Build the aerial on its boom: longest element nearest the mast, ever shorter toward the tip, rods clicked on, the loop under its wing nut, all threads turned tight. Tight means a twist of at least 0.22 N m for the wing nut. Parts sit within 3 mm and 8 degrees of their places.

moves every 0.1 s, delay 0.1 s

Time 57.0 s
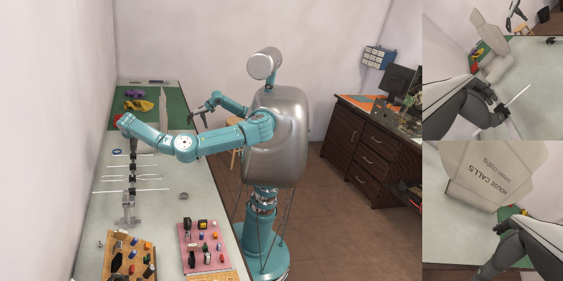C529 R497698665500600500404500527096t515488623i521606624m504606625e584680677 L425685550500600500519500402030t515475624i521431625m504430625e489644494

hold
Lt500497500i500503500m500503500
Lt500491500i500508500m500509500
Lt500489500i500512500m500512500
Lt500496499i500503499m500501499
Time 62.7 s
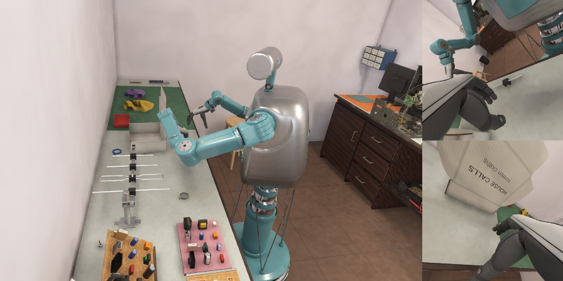C529 R497698665500600500404500528096t515488623i521606624m504606625e584680677 L479696593489599511428500431038t515479624i521427626m504427626e492657510

L536511525502518502500e503505523
L535511524503519502500e503504523
L533511522503519501500
L530511518502516501500
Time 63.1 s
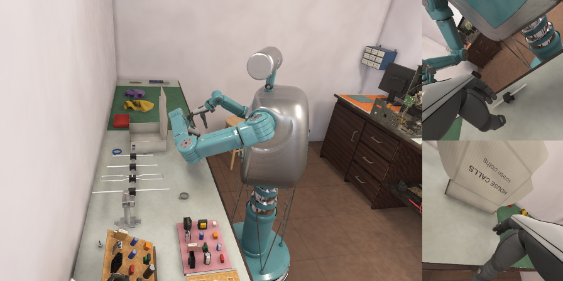C529 R497698665500600500404500528096t515488623i521606624m504606625e584680677 L494700604491598517412500453038t515479624i521427626m504427626e493659520

L525511514502514501500
L517511509502511500500
L510511504501507500500
L505508502501504500500
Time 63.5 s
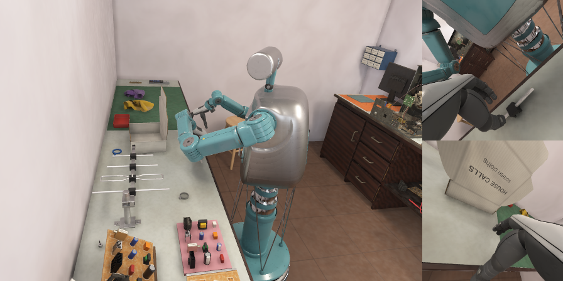C529 R497698665500600500404500528096t515488623i521606624m504606625e584680677 L502705608493598521405500468038t515479624i521427626m504427626e496662525

L501505501
L500503500500501500500
hold
hold
